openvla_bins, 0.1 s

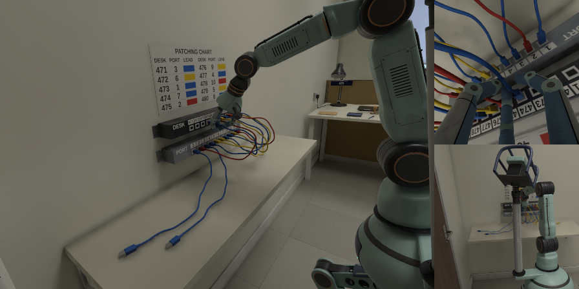R 5 -72 845, -36 72 59, -90 -44 -3, 11, tips 0 -8 147, 20 12 146, -7 4 147. Base. Camera 413, -6 -94 -33

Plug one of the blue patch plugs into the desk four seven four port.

128 129 128 128 128 129 18 128 128 128 128 128 128 128 128 128 128 128 128
